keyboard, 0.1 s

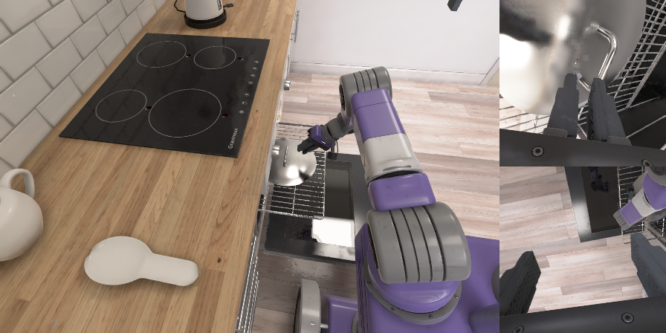R 415 215 523, 0 100 0, -98 0 18, 94. L 172 786 688, -58 80 18, -80 -59 4, 15. Camera 1426, -3 79 61, 100 4 0

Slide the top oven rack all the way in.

L> d15 f5 s2 i3 q3 l1
